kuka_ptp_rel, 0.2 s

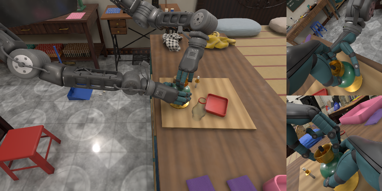R joints 42 -13 -59 43 20 -11 83, 611 272 83, 5 89 -46, 100 -5 1, 74, tips 15 2 124, 21 90 126, 5 90 126, -12 84 122. L joints 41 32 -23 72 71 -85 -59, 612 273 132, -1 2 -100, -34 94 2, 42, tips 15 -19 124, 24 -76 125, 6 -76 125, -10 -40 65. Torso joints 373. Base. Camera 870 -175 541, -53 47 -70, 68 73 -2

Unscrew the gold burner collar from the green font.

R: PTP_REL {A1 0.00, A2 0.05, A3 -0.02, A4 0.05, A5 0.03, A6 -0.02, A7 -0.01}
R: GRIP(58.4)
L: PTP_REL {A1 -7.24, A2 2.00, A3 1.83, A4 12.03, A5 -11.99, A6 8.54, A7 26.91}
L: GRIP(26.6)
L: SET_thumb({thumb_x -0.1, thumb_y -4.4, thumb_z -1.1})
L: SET_index({index_x -0.4, index_y 2.3, index_z -0.1})
L: SET_middle({middle_x 0.0, middle_y 2.3, middle_z -1.1})
